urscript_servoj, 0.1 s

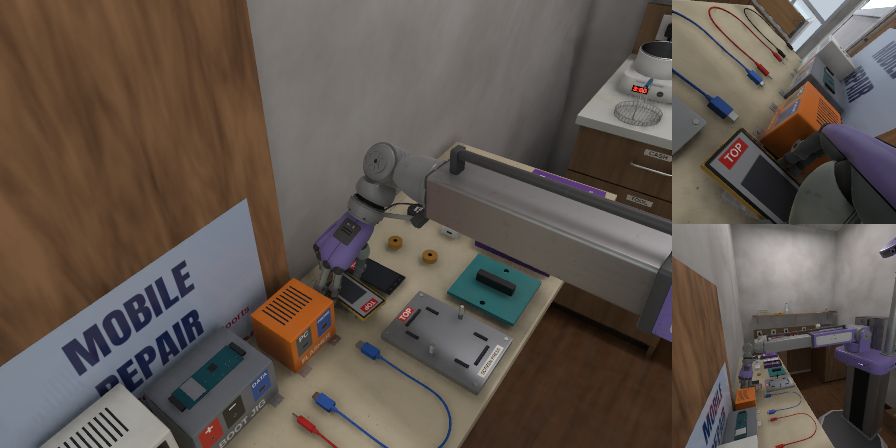R joints 21 86 292 38 -82 -98, 818 -169 941, 11 -4 -99, 33 94 0, 53, tips 16 14 122, 23 82 124, 6 81 123, -8 28 66, -17 30 57. Torso joints 695. Base. Camera 539 393 1618, 35 -68 -65, -91 -42 -5
servoj([0.3598, 1.5035, 0.292, 0.6560, -1.4351, -1.7035])
rq_move(111)
set_thumb([0.016, 0.014, 0.122])
set_index([0.023, 0.082, 0.124])
set_middle([0.006, 0.081, 0.123])
set_ring([-0.008, 0.028, 0.066])
set_little([-0.017, 0.030, 0.057])
set_torso([0.695])
set_base([0.000, 0.000, 0.0000])

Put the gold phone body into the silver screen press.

servoj([0.3643, 1.5313, 0.223, 0.6194, -1.2907, -1.4554])
rq_move(151)
set_thumb([0.016, 0.038, 0.116])
set_index([0.023, 0.075, 0.124])
set_middle([0.006, 0.064, 0.119])
set_ring([-0.008, 0.028, 0.064])
set_little([-0.016, 0.031, 0.058])
set_base([0.000, 0.000, 0.0001])
